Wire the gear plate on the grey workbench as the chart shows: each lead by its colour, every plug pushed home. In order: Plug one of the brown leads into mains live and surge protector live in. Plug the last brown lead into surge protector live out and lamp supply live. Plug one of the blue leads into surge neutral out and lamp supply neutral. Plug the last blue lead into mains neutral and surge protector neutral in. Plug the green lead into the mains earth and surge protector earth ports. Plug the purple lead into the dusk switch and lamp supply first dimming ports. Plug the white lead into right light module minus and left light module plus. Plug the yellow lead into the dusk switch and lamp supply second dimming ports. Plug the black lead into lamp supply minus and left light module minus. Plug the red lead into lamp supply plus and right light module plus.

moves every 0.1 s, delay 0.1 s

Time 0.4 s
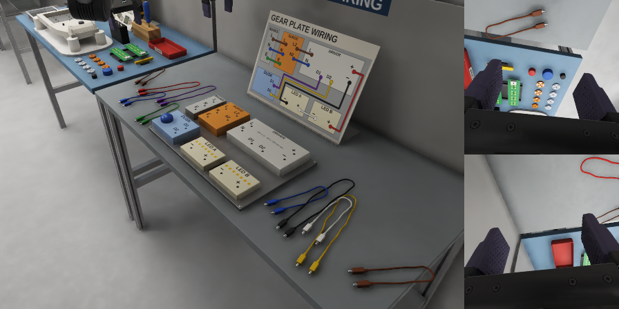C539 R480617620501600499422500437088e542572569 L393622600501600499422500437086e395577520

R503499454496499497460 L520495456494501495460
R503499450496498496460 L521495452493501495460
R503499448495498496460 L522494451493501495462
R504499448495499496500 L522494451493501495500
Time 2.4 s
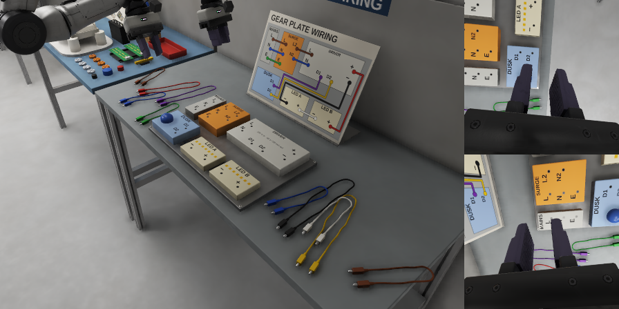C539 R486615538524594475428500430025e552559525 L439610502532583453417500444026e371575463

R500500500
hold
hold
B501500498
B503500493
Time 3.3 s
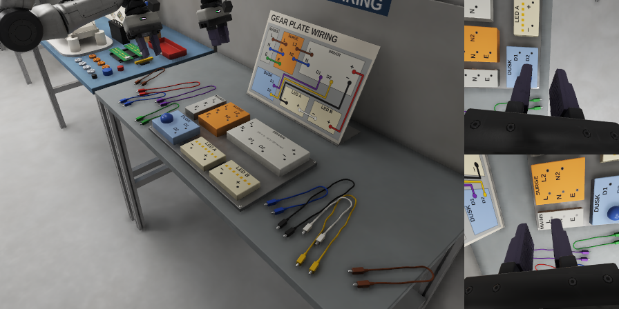C539 R486615539523594474426500433025e551559523 L437610504531582452415500447026e366574468

B518501460
B521502455
B524503449
B527504444
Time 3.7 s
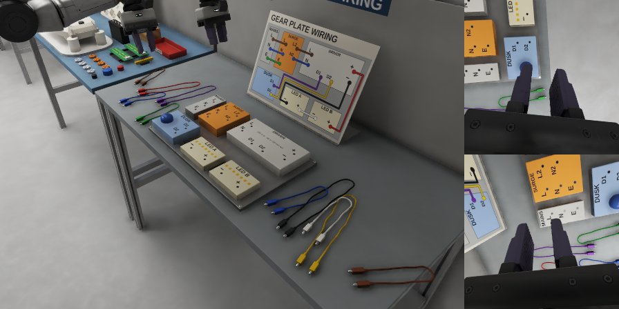C539 R484615541520594472418500443025e546559518 L431610513525582448409501458026e356574485

B530506439
B533508435
B535511431
B537514427
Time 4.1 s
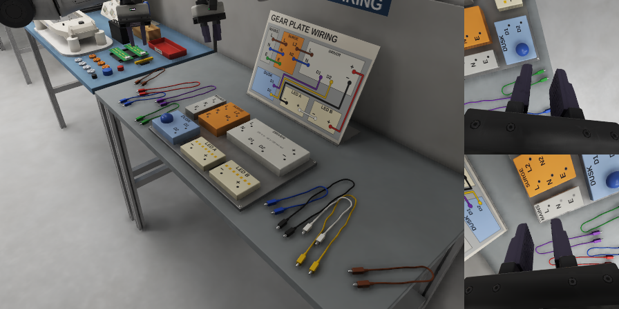C539 R478615545514594469409500459025e536559511 L422610527514582445403500475026e343574514

B538516424
B539519422
B540522420
B540526418
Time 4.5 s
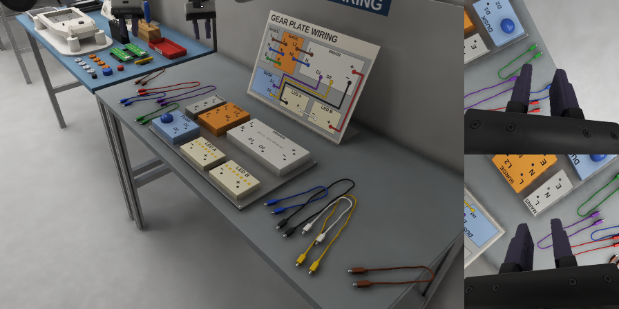C539 R469615551506594466402500481025e517559504 L410610547501582443400500498026e330574552

B538529417
B537531417
B534533418
B531535418
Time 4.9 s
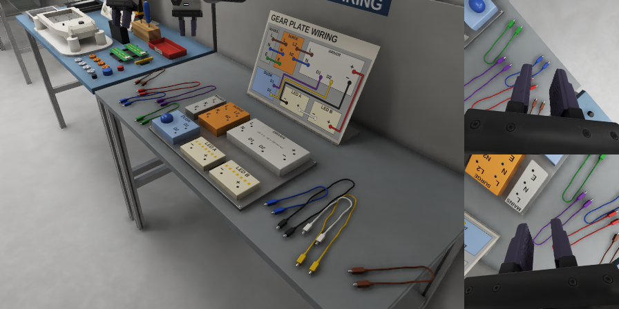C539 R456615558497594466400500506025e490559500 L397610569487582444403500524026e321574594

B529536419
B526537421
B522536424
B518535427
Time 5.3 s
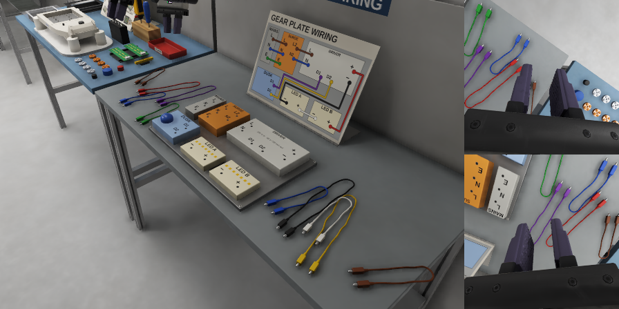C539 R441615565489594468405500531025e459559501 L386610590473582450412500547026e319574633

B515534430
B513532434
B510529438
B507526443
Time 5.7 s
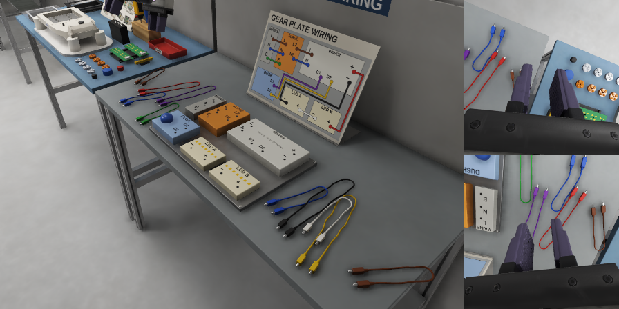C539 R428615570483594470413500549025e431559504 L379610605464582455423500563026e323574663

B505524448
B504521454
B503518460
B501515466
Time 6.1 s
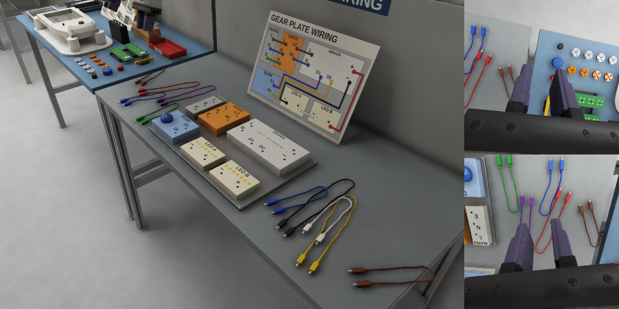C539 R415615575478594474423500564025e409559508 L374610618456582463436500577026e328574683

B500512472
B501509479
B501506485
B500504492
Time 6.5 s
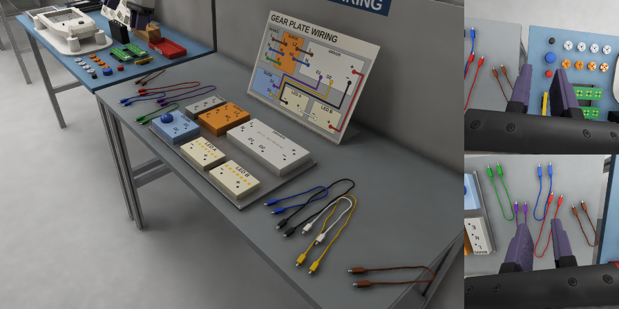C539 R409615577476594476429500571025e397559510 L372610623453582467443500582026e332574692

hold
hold
hold
hold
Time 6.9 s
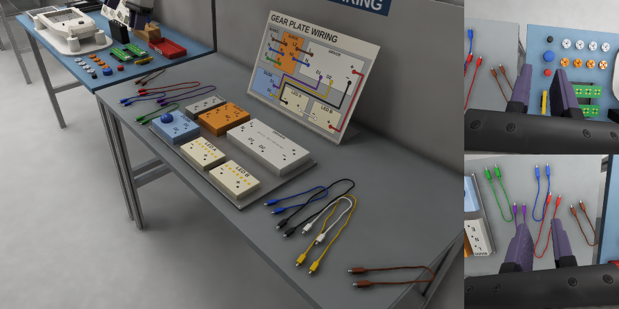C539 R409615577475594476430500572025e395559511 L372610624453582468444500583026e333574693

hold
R500501500 L500501500
R500505500e500505500 L500505500e500505500
R500512500e500512500 L500512500e500512500
R500518500e500518500 L500518500e500518500
